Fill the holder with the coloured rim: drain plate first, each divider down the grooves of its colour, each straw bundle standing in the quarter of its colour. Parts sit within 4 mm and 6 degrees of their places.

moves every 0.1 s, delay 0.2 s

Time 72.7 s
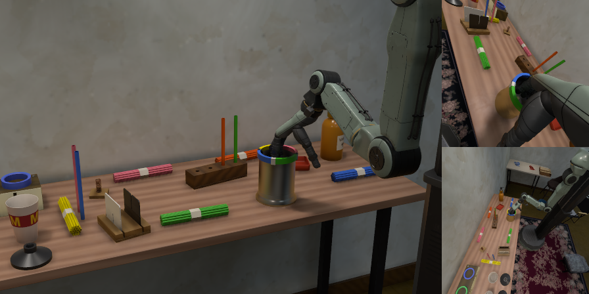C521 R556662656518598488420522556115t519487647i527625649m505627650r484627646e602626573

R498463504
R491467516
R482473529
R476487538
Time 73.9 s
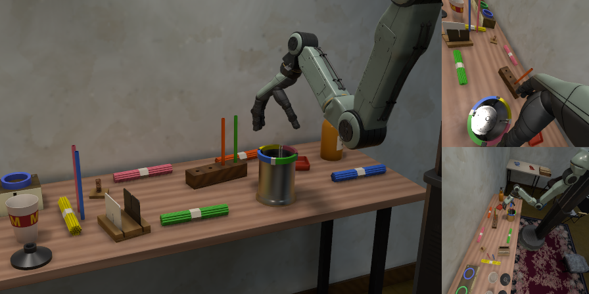C521 R543642678518597487420522556115t519487647i527625649m505626650r484627646e589619602

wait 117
Ri501500500r500497500
Ri502500500m501500500r500470500
Ri503500500m502500500r501435480
Rm503500500r503431450
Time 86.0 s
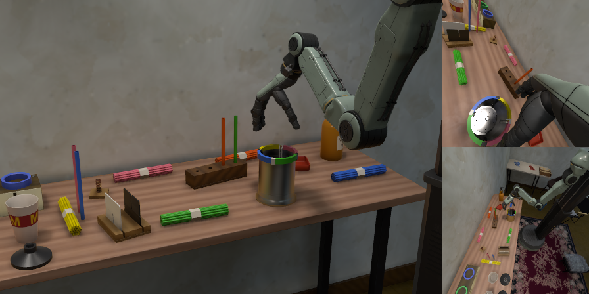C521 R543642678518598487420522556115t519487647i528625649m505626650r484624646e589620602

Rr503458441
Rr502486460
hold
Rr500499492
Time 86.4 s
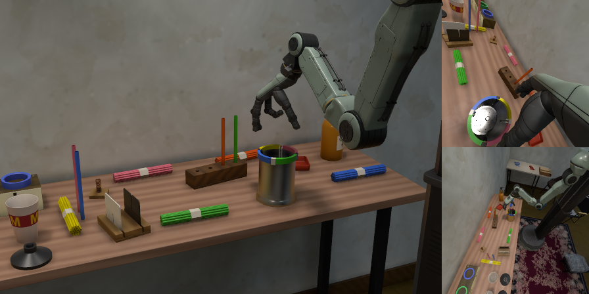C521 R543642678518598487420522556115t520487647i530625649m508626650r486550599e589620602

hold
R498501500500499500500t500506501i500495501m500498500
R492502497500498500500t500510501i500492501m500494500
R484502493500497500500t500512501i500489501m500491500
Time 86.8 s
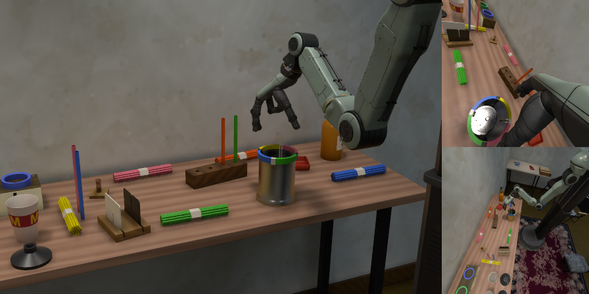C521 R543642678518598487420522556115t520487647i530625649m508626650r486548581e589620602

R472502487500494501500t500511500i501490500m500490500
R462502483500490502500t500511500i501490500m500489500
R457503480500487503500t500511500i500490500m500489500
R454503480500485504500t500511500i500490500m500489500
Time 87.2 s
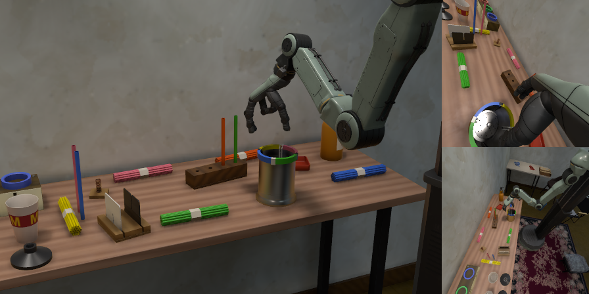C521 R533642674518598489416521549092t520502649i531611650m508615650r486548580e585619601

R453502480499484504500t500511500i500489500m500489500
R453502479499484504500t500510500i500489500m500489500
R453503479500485504500t500510500i500489500m500489500
R453502480500485504500t500509500i500490500m500489500
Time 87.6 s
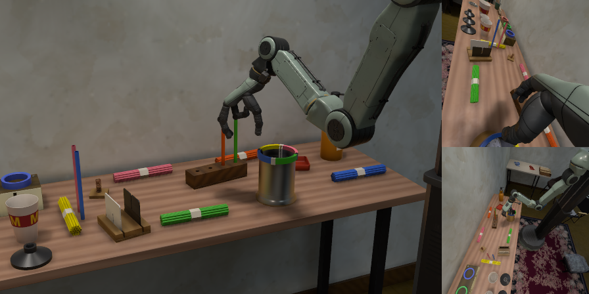C521 R515643666516598492407518531068t520514649i531600650m508603650r486548580e580618602

R453502479500485504500t500509500i500489500m500489500
R453502479500486504500t500509500i500489500m500489500
R454503480499486503500t500509500i500494500m500489500
R454503480499486503500t500503500i500495500m500494500
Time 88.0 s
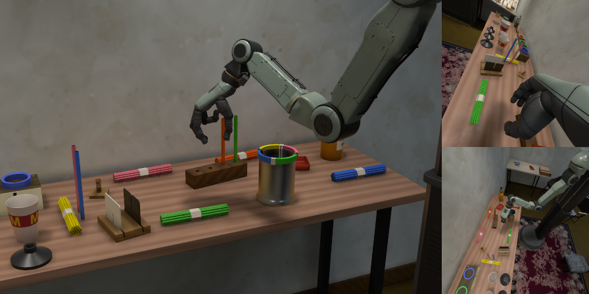C521 R493644657513599495401514508043t520525649i531586650m508589650r486548580e571614604

R453502480500486504500t500504500m500496500
R453502479500486505500t500502499i500497499m500498499
R454502479500485505500t500507498i499496498m500496498r500501497
R454501479500485504500t500501500i500501500m501500500r500501500
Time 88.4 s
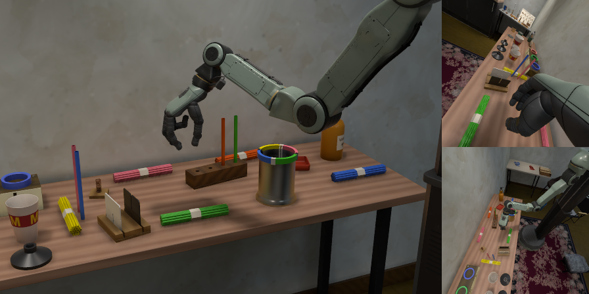C521 R470645647510599497402509483026t520533649i531578650m508578650r486548580e556606606

R454501479500485504500i500502501r500500501
R455501479500484505500
R458501480500486505500
R463500482501489504500
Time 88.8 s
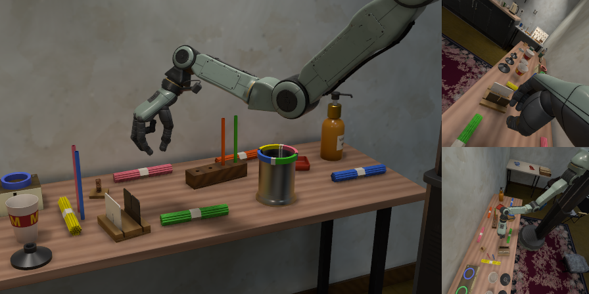C521 R449645638505600499408504460023t520535649i531578650m509578650r486549579e541595608

R474500487501493503500m499500500
R484500492500496503500
R493501497
hold
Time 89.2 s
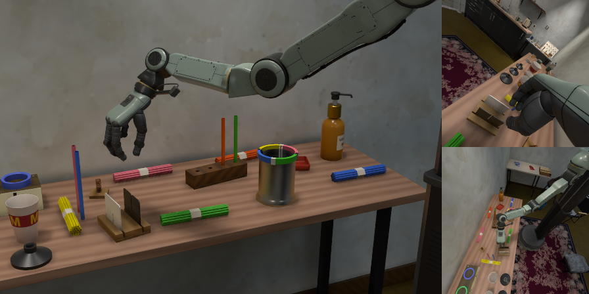C521 R435645631501600500415501448024t520535649i531578650m509578650r486548580e532585609

R500501501500500500500
hold
hold
R500503500
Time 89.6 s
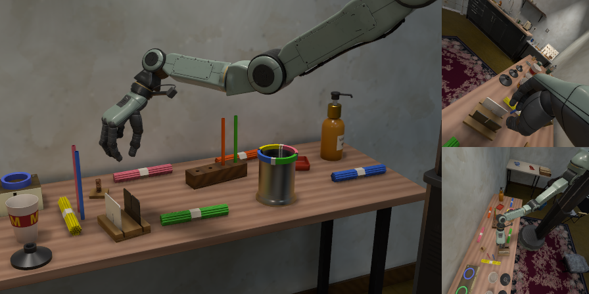C521 R433645630500600500416500446024t520535649i531578650m508578650r486548580e531584609

R500507501e500506500
R500514501e500514500
R500521500e500520500
R499526500e500521500
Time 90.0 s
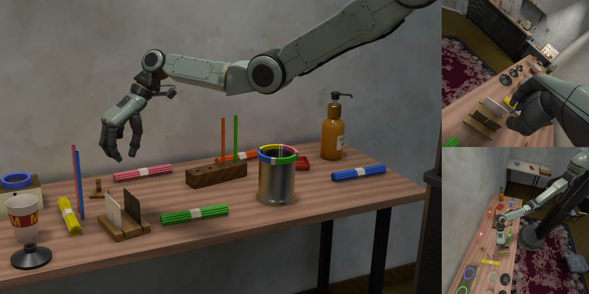C521 R433646630500600500416500446024t520535649i531578650m508578650r486548580e531585609

R500527500e500521500
R500523500e500520500
R500520500e500520500
R500519500e500520500
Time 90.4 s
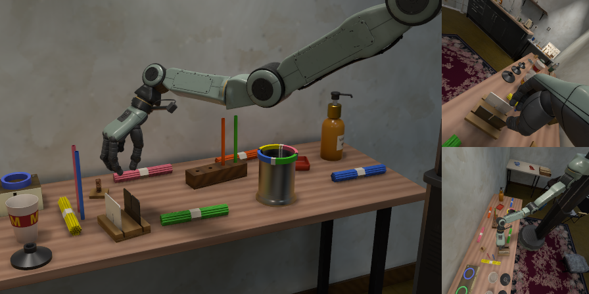C521 R433657630500600500416500446024t520535649i531578650m508578650r486548580e531594609

R500516500e500520500
R500509500e500515500
hold
hold
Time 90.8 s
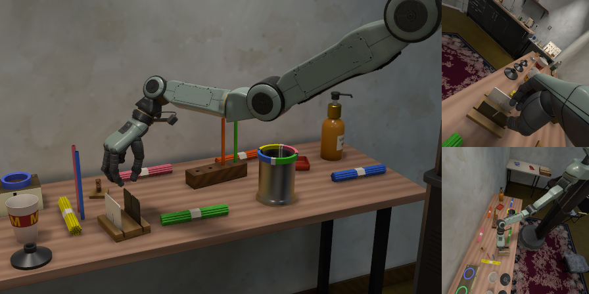C521 R433665630500600500416500446024t520535649i531578650m508578650r486548580e531603609

hold
hold
R499508501
R500514502
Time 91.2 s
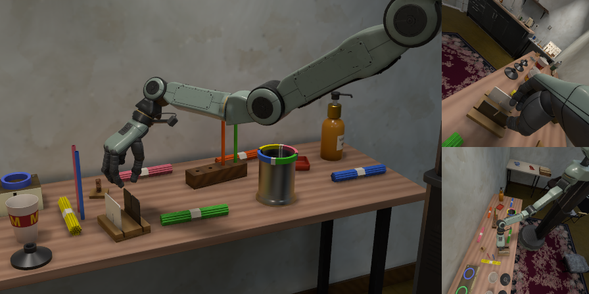C521 R433665630500600500416500446024t520535649i531578650m508578650r486548580e531604609

R500518502
R500519501
R500516501500501500500
R499512500
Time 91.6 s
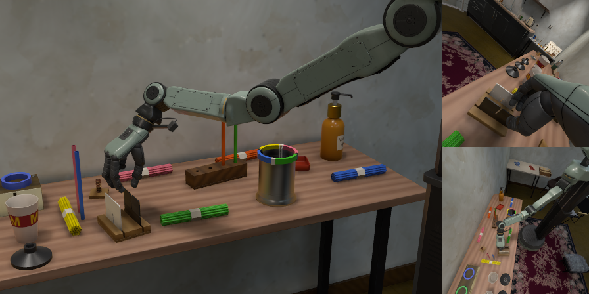C521 R433670631500600500416500446024t520535649i531578650m508578650r486548580e531603609

R499507500
R500503500
hold
hold
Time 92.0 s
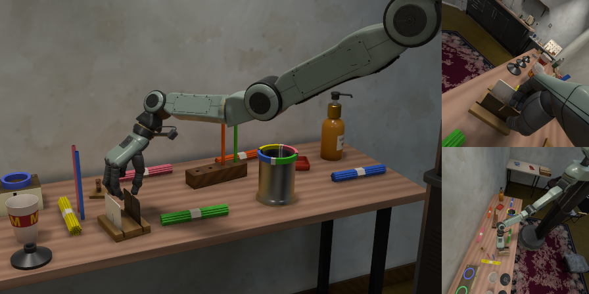C521 R433675631500600500415500447024t520535649i531578650m508578650r486548580e530602610

Rt500502500i500497500m500498500
Rt500505500i500494500m500495500
Rt500505500i500494500m500495500
Rt500505500i500493500m500494500
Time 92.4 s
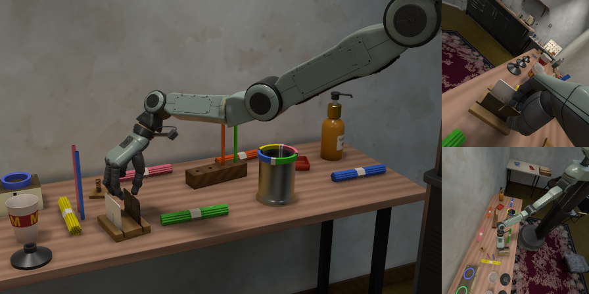C521 R433675631500600500415500447020t520537649i531575650m508576650r486548580e530602610

Rt500504500i500493500m500494500
Rt500504500i500493500m500494500
Rt500504500i500493500m500494500
Rt500505500i500495499m500494499
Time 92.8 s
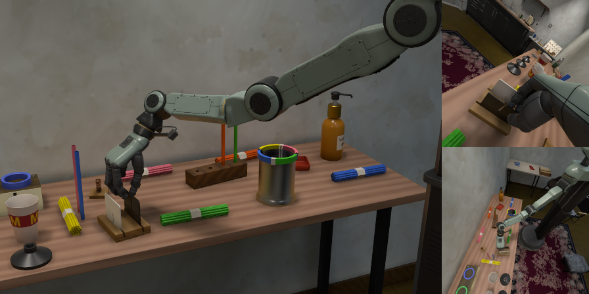C521 R433675631500600500415500447008t520542649i531568651m508569650r486548580e530602610

Rt500505500
Rt500503499i499496499m500499499
Rt500507497i499494498m500498498r500500498
Rt501511495i498492497m500495497r500500496
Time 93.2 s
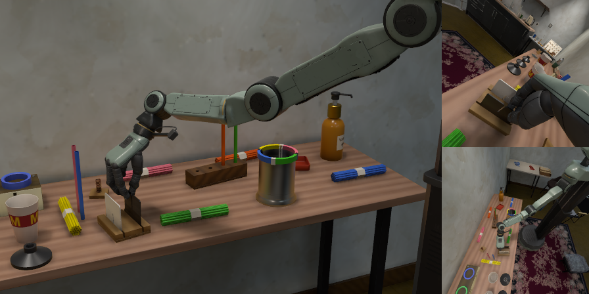C521 R433675631500600500415500447000t520545649i531564651m508564650r486548580e530602610

Rt501513496i498492497
hold
Rt501512496r500499498
hold
Ri498494498r500499498
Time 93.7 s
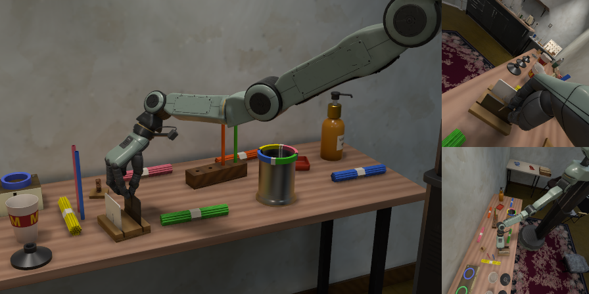C521 R433675631500600500415500447000t520545648i531562650m508563649r486548576e530602610

Rr500499498
Rr500499498
hold
hold
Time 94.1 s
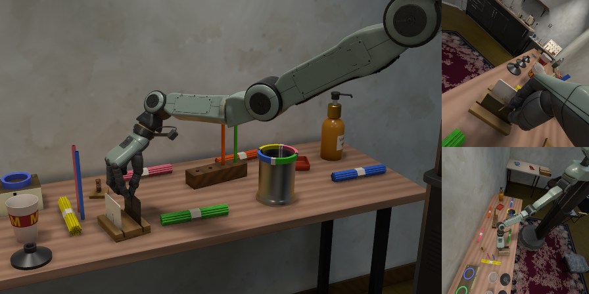C521 R433675631500600500415500447000t520546648i531563651m508563649r486547573e530602610

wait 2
R500494500
R500488500
R500486500
R500487500
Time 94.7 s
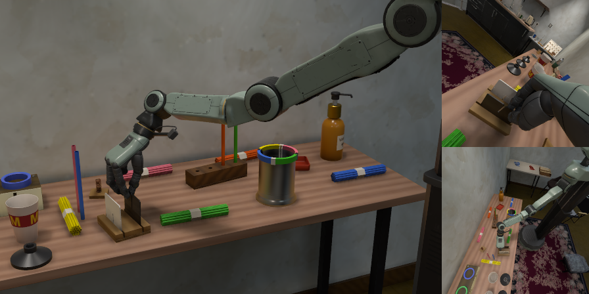C521 R433674631500600500415500447000t520546648i531563651m508563649r486546573e530602610

hold
R500499500
hold
R499501501
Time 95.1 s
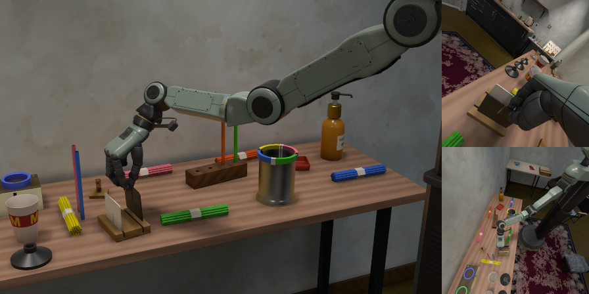C521 R434668631500600500415500447000t520546648i531563651m508563649r486546572e531604609

hold
hold
hold
hold
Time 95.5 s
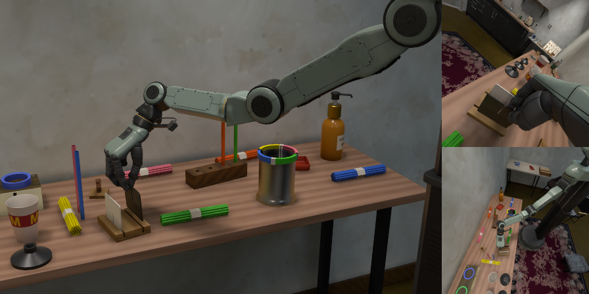C521 R433668631500600500415500447000t520546648i531563651m508563649r486546572e531604609

R500499500
R500493500e500492500
R500485500e500482500
R500478500e500477500
R500475500e500478500
R500476500e500479500
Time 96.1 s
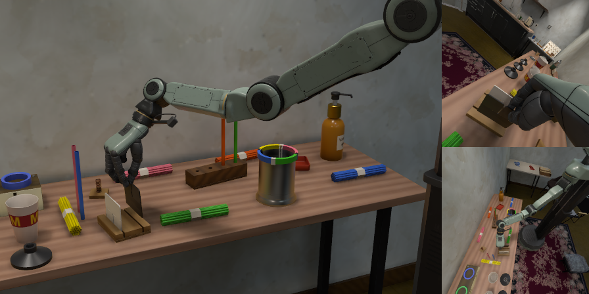C521 R433663631500600500415500447000t520546648i531563651m508563649r486546572e531597609

R500479500e500479500
R500480500e500479500
R500483500e499479500
R500489500e499480501
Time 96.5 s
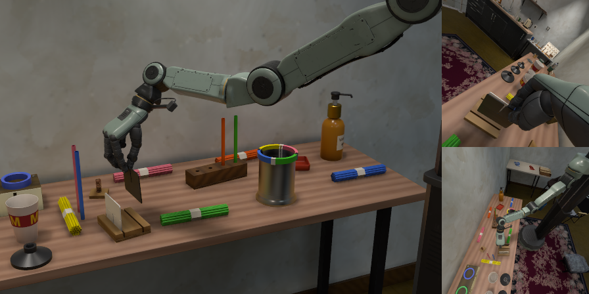C521 R433653631500600500415500447000t520546648i531563651m508563649r486546572e531590609

hold
hold
hold
hold
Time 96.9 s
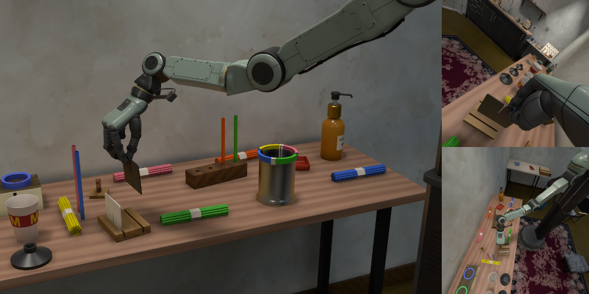C521 R433648631500600500415500447000t520546648i531563651m508563649r486546572e531583609

hold
R503500501500502500500
R507499502500506500500
R513499504500510500500
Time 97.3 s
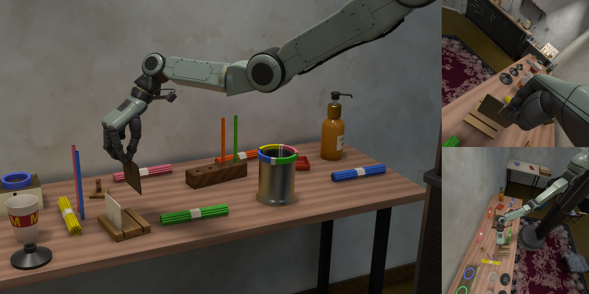C521 R433648631500600500415500447000t520546648i531563651m508563649r486546572e531583609

R518498506500513500500
R523497508500516500500
R526496508500517500500
R529496509500517499500
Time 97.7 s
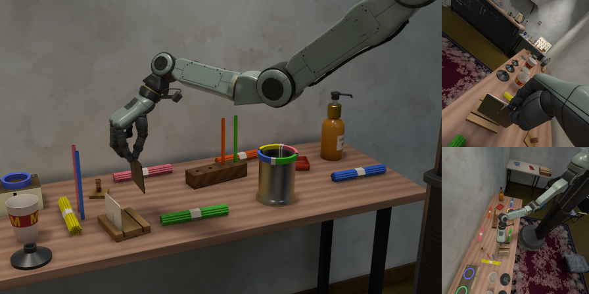C521 R439647633500600500409500460000t520546648i531563651m508563649r486546572e539593606

R530496510500517499500
R531496510500518500500
R532496510500518500500
R532496510500518499500
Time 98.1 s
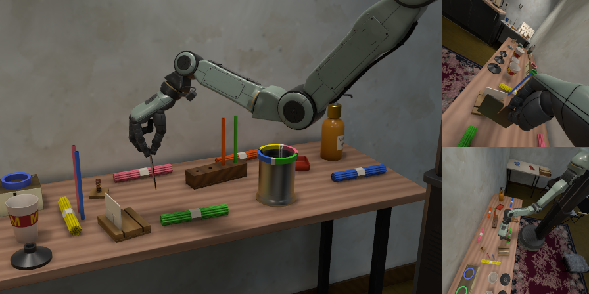C521 R453644637500600500401500489000t520546648i531563651m508563649r486546572e555609599

R532496511500518499500
R533496511501517499500
R533495511501517499500
R533495511500518500500
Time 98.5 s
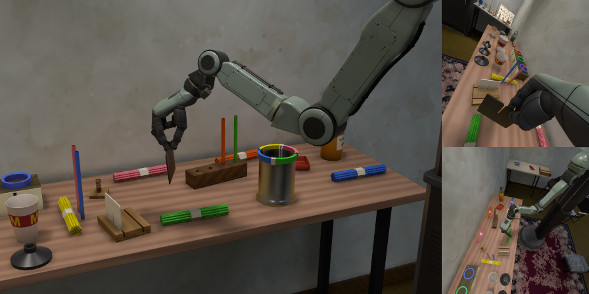C521 R466642641500600500401499514000t520546648i531563651m508563649r486546572e564614595

R534496511500518500500
R534496511501518499500
R533495511501517499500
R534495511500517499500
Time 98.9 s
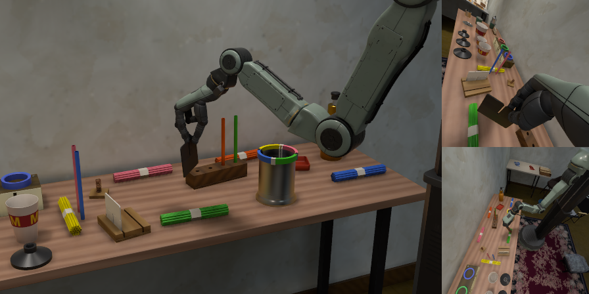C521 R481639645499600501409499541000t520546648i531563651m508563649r486546572e574619590

R534495512500518499500
R534496512501518499500
R535497512501518499500
R536497512500518499500
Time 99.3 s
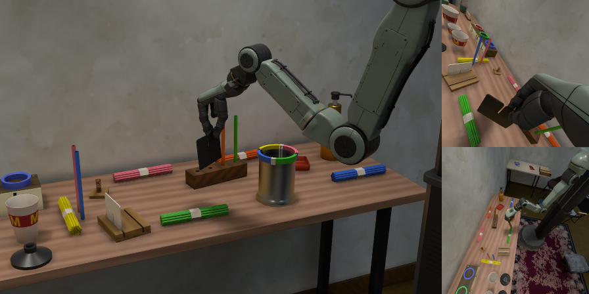C521 R499636651499600502425498567000t520546648i531563651m508563649r486546572e583623585

R535498511500518499500
R534498511501517499500
R533498511500517500500
R532498511500518500500
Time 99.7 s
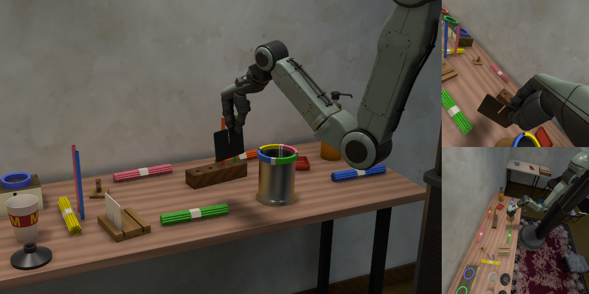C521 R513634655500600502444498583000t520546648i531563651m508563649r486546572e588624582

R531498511501518499500
R531499511500518499500
R529500510500518499500
R528500509500518499500
